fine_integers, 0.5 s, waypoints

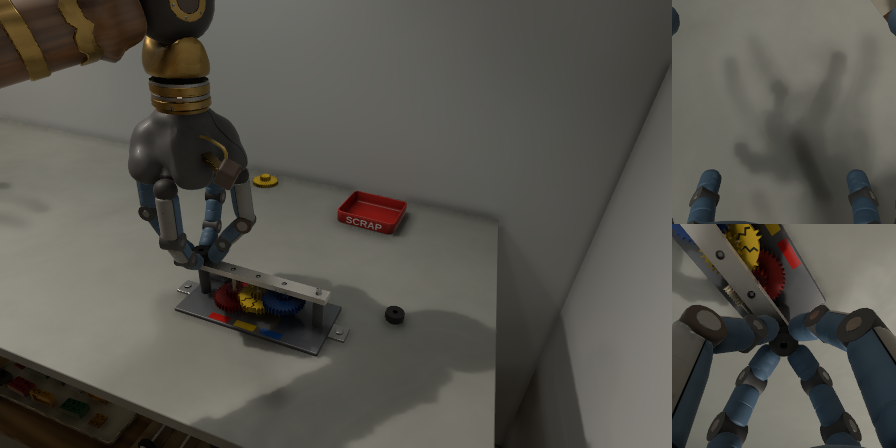R 501 -501 76, 0 0 -100, -20 98 0, 19, tips 0 -20 178, 20 -1 178, 0 18 178, -19 0 178. L 516 76 134, -13 -71 -69, -94 -12 31, 195, tips 0 110 179, 110 0 179, 0 -110 179, -110 0 179. Base. Camera 142 -796 374, 82 26 -50, 34 -94 6
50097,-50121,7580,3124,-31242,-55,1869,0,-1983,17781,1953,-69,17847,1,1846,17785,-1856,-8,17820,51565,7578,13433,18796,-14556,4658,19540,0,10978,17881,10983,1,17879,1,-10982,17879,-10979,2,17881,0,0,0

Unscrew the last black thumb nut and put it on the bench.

50037,-50131,7718,9849,-29859,10,2588,0,-2379,17715,2396,12,17820,-58,2349,17746,-2275,32,17790,51551,7586,13449,18799,-14563,4665,19540,0,10978,17881,10983,1,17879,1,-10982,17879,-10979,2,17881,-11,-13,0
